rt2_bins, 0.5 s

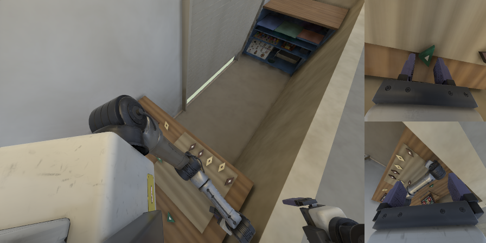R 480 -80 1244, 0 0 -100, 0 -100 0, 94. L 354 -95 866, -17 20 -96, 75 66 1, 44. Base. Camera 170 63 1669, 8 46 -88, 99 -16 0

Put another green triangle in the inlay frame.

0 128 128 128 128 128 128 0 126 131 115 130 128 128 136 128 128 128
